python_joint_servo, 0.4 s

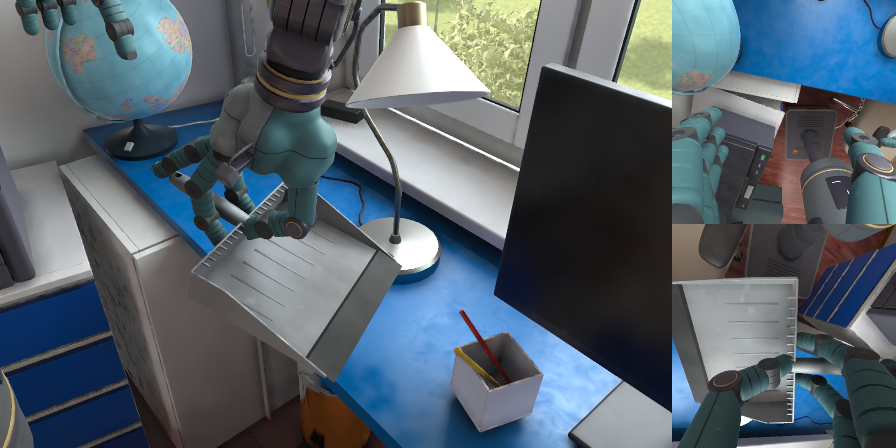R joints 38 38 35 125 -45 35 -72, 508 -162 214, -7 30 -95, -24 92 31, 131, tips 0 2 219, 37 29 231, 0 161 208, -37 29 232. L joints -5 16 -8 117 -24 49 103, 559 283 401, 0 0 -100, 0 -100 0, 202, tips 0 120 232, 37 -117 234, 0 -117 234, -37 -117 234. Torso joints 243. Camera 74 -682 706, 62 52 -59, 64 -77 0
right.servo_j([0.663, 0.668, 0.610, 2.173, -0.786, 0.614, -1.263])
right.gripper.move(0.131)
right.move_thumb(0.000, 0.002, 0.219)
right.move_index(0.037, 0.029, 0.231)
right.move_middle(0.000, 0.161, 0.208)
right.move_ring(-0.037, 0.029, 0.232)
left.servo_j([-0.083, 0.271, -0.146, 2.039, -0.419, 0.855, 1.793])
left.gripper.move(0.202)
left.move_thumb(0.000, 0.120, 0.232)
left.move_index(0.037, -0.117, 0.234)
left.move_middle(0.000, -0.117, 0.234)
left.move_ring(-0.037, -0.117, 0.234)
torso.move(0.243)

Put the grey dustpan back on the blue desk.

right.servo_j([0.383, 0.790, 0.565, 2.153, -1.144, 0.629, -0.570])
right.gripper.move(0.117)
right.move_thumb(0.000, 0.019, 0.205)
right.move_index(0.037, 0.018, 0.228)
right.move_middle(0.000, 0.150, 0.216)
right.move_ring(-0.037, 0.018, 0.228)
left.servo_j([-0.081, 0.270, -0.147, 2.039, -0.417, 0.856, 1.790])
